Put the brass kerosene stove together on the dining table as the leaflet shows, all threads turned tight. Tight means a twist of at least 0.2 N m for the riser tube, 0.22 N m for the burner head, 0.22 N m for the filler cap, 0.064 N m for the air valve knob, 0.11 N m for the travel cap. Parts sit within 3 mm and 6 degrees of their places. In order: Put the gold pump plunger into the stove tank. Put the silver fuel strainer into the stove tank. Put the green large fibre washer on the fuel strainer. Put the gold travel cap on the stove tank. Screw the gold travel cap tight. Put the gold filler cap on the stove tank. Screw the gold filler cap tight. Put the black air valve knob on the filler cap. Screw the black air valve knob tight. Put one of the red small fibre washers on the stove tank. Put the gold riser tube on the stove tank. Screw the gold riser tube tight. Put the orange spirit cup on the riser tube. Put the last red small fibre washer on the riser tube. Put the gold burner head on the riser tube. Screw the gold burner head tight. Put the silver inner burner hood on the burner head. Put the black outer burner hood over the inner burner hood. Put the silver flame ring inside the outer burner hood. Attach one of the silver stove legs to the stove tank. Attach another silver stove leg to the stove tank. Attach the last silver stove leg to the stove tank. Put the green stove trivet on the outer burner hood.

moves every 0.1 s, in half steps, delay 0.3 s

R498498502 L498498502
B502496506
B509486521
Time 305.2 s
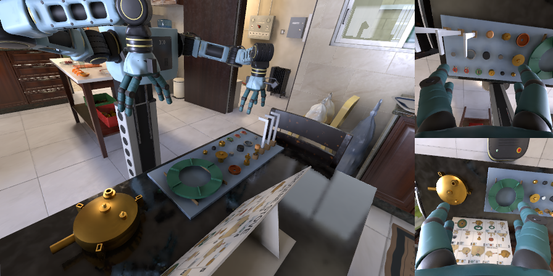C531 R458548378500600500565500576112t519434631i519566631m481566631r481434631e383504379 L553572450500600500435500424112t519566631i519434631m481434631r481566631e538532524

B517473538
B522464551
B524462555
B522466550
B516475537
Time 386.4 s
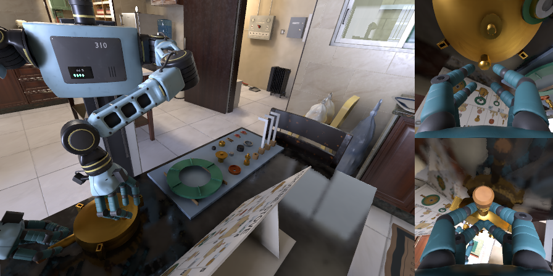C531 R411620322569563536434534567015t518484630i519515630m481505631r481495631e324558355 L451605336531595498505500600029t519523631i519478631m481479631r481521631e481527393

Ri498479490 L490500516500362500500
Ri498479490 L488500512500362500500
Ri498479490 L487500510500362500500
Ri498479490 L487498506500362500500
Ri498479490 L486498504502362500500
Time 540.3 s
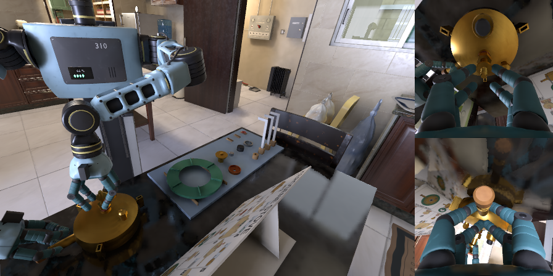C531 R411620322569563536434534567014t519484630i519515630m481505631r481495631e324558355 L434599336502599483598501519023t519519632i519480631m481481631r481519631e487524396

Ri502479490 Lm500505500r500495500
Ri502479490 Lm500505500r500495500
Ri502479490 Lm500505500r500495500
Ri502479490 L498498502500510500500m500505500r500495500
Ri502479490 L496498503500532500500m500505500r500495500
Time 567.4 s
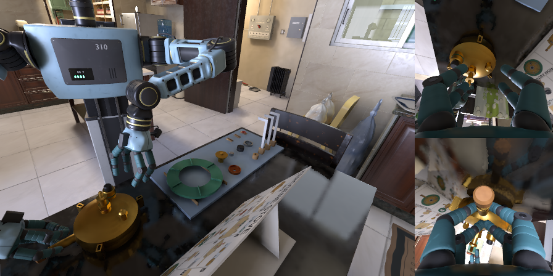C531 R411620322569563536434534567014t518484630i519514630m481505631r481495631e323559355 L454589352482595473587502451055t518536631i519465631m481465631r481535631e513518422

L632532593517480494500
L632532593517480494500
L630534595519480493500
L630536595517480492500
L630538595517480492500
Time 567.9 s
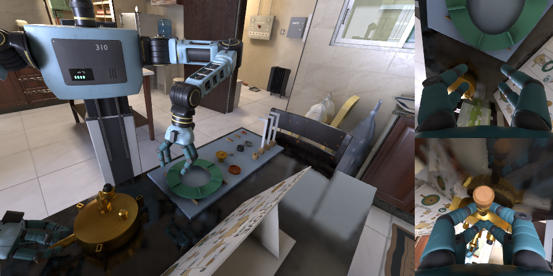C531 R411620322569563536434534567014t518484630i519514630m481505631r481495631e323559355 L482595372488598482593504464055t518536631i519465631m481464631r481536631e521520447

L632540593515482492500
L630542593515482492500
L628550591513484492500
L621560586513486492500
L601570575509488493500
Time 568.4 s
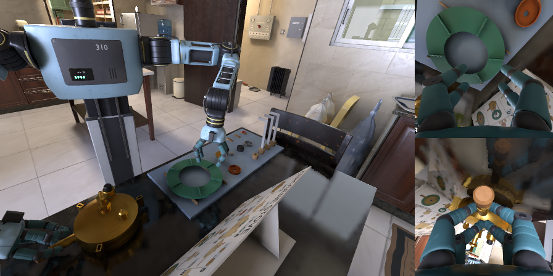C531 R411620322569563536434534567014t518484630i519514630m481505631r481495631e323559355 L509603391494600492597504478055t518536631i519465631m481464631r481536631e521524468

L576572556507492493500
L545564536
L523548519
L507528509
hold
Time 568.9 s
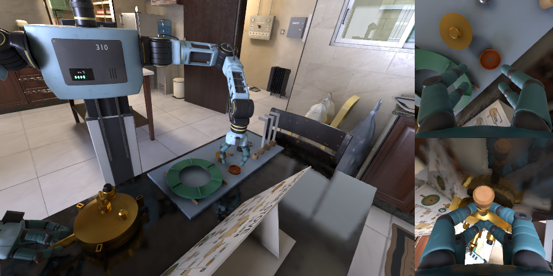C531 R411620322569563536434534567014t518484630i519514630m481505631r481495631e323559355 L533615407498600499599502487055t518536631i519465631m481464631r481536631e519526475

hold
hold
hold
hold
hold
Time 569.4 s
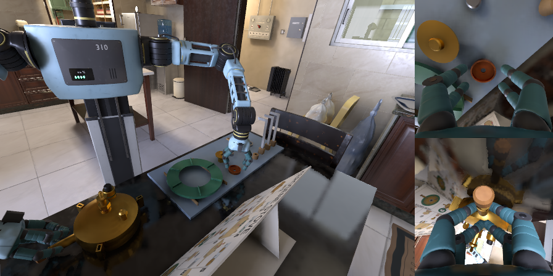C531 R411620322569563536434534567014t518484630i519514630m481505631r481495631e323559355 L536622409500600500599500488055t518536631i519465631m481464631r481536631e520527473

hold
L496498501
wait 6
Re510492501 L500504502500498500500e502490488
L500512502
L498522502
L498530502
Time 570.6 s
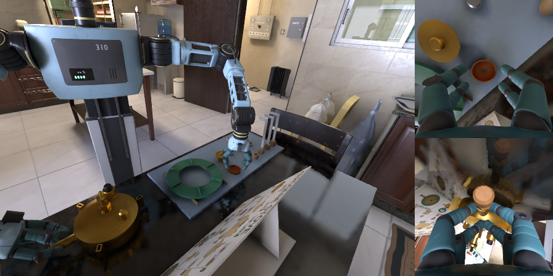C531 R411620322569563536434534567014t518484630i519514630m481505631r481495631e323559355 L535622409500600500599500488055t518536631i519465631m481464631r481536631e520527473

L498528502
L498522502
hold
hold
hold
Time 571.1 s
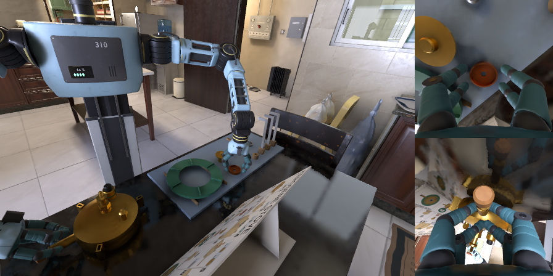C531 R411620322569563536434534567014t518484630i519514630m481505631r481495631e324558355 L535626409500600501599500489055t518536631i519465631m481464631r481536631e520526469

Lt500495500i500505500m500505500r500495500
hold
Lt500495500i500505500
Lt500499500i500502500r500498500
Lt500495499i500507499m500507499r500493499
Li500507499m500507499r500493499
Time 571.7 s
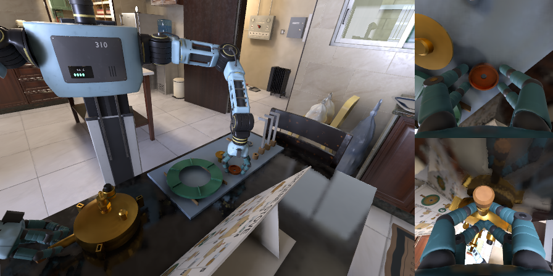C531 R411620322569563536434534567014t518484630i519514630m481505631r481495631e324558355 L535628409500600500599500489049t518533631i519467631m481467631r481533631e521527469

Lt500495499i500507499m500507499r500493499
Lt500496500i500506499m500506499r500494499
Li500505499
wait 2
L500488500
L498474498
L485450492498502500500
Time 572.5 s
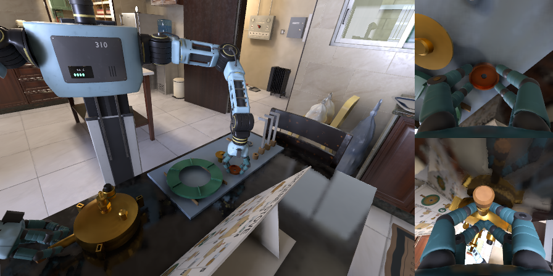C531 R411620322569563536434534567014t518484630i519514630m481505631r481495631e324558355 L535628409500600500599500489038t518527631i519473631m481473630r481528630e521527469

L469432482498504500500
L443422466500508500500
L420422449500512500500
L402430437500518500500
L394436432500520500500
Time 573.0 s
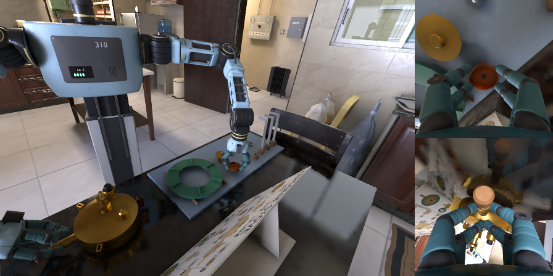C531 R411620322569563536434534567014t518484630i519514630m481505631r481495631e324558355 L533621408500600500599500488038t518527631i519473631m481473630r481528630e520525472

L389444431500522502500e511490434
L389448429500522502500e511484420
L389452429500524502500e506484410
L389454429500526500500
L387454429500526500500
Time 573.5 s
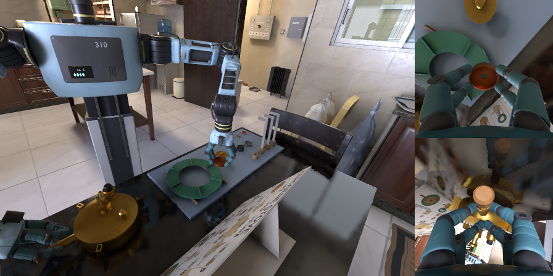C531 R411620322569563536434534567014t518484630i519514630m481505631r481495631e324558355 L514607395501600500597499476038t518527631i519473631m481473630r481528630e521524466

L387456429500526502500
L385456429500526502500
L385458429500526502500
L385458427498526502500e460480386
L387458427498526502500
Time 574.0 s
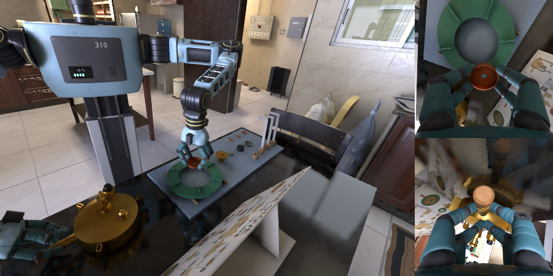C531 R411620322569563536434534567014t518484630i519514630m481505631r481495631e324558355 L491597379501600500591499459038t518527631i519473631m481473630r481528630e521521446

L387460429498526500500
L387462429498524500500
L385464427498524500500
L385468427498522502500
L385474427498520502500
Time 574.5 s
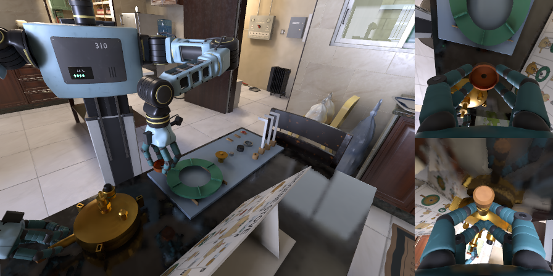C531 R411620322569563536434534567014t518484630i519514630m481505631r481495631e324558355 L467588363500600501582500442038t518527631i519473631m481473630r481528630e513517422

L387486429498518502500
L403512441498514500500
L425536454
L458546474496504501500
L482542488
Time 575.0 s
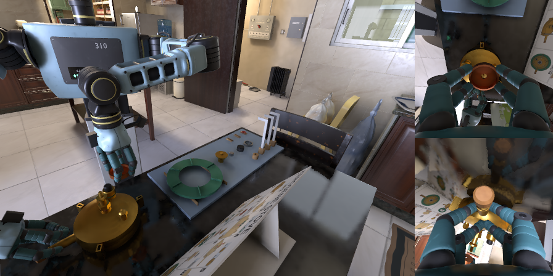C531 R411620322569563536434534567014t518484630i519514630m481505631r481495631e324558355 L443583347500600501572501430038t518527631i519473631m481473630r481528630e495517402

L498526498
hold
hold
hold
hold
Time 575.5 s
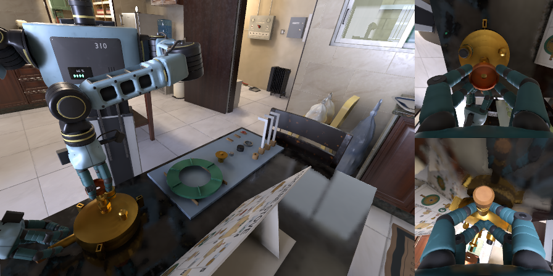C531 R411620322569563536434534567014t518484630i519514630m481505631r481495631e324558355 L433590340500600500569500427038t518527631i519473631m481473630r481528630e485521395

hold
hold
L505498503
hold
hold
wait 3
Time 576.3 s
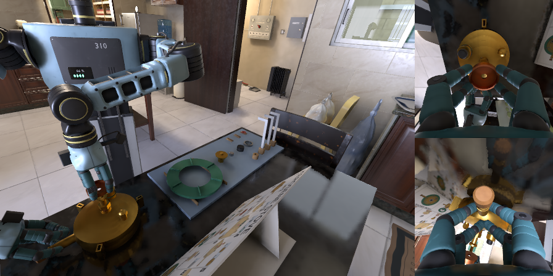C531 R411620322569563536434534567014t518484630i519514630m481505631r481495631e324558355 L433590340500600500569500427038t518527631i519473631m481473630r481528630e485521395

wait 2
L501500504
L501504504502502498500
L499508504
L499510504
L501510504
L501510504
L501512504
L501512504
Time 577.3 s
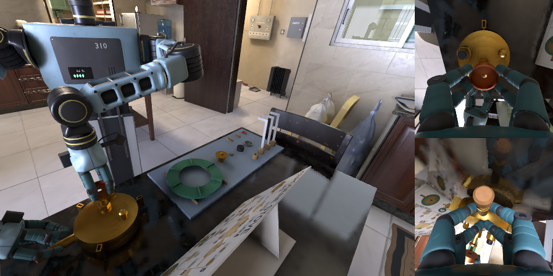C531 R411620322569563536434534567014t518484630i519514630m481505631r481495631e324558355 L433592340501600501568500427038t518527631i519473631m481473630r481528630e485522395

L500514502
L500514502
L500514502
L503512504
L503512504
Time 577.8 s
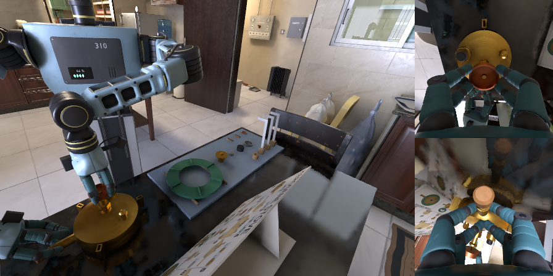C531 R411620322569563536434534567014t518484630i519514630m481505631r481495631e324558355 L433594341501600501568500427038t518527631i519473631m481473630r481528630e484523395

L503510504
hold
L501498504
hold
hold
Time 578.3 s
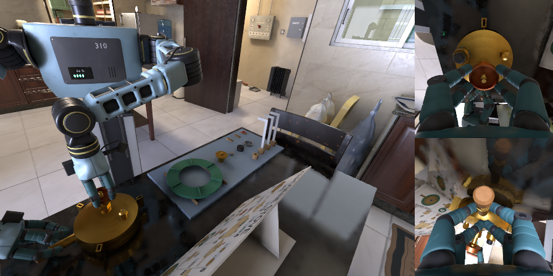C531 R411620322569563536434534567014t518484630i519514630m481505631r481495631e324558355 L433597340501600501568500427038t518527631i519473631m481473630r481528630e484524395

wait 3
Lm500504500r500495500
Lt500499500i500502500m500502500r500498500
L500498502t500501500i500499500m500499500r500501500
Lt500502500i500498500m500498500r500502500
Lt500504500i500496500m500496500r500504500
Lt500505500i500496500m500496500r500504500
Li500496500
Li500497500m500497500
Lr500502500
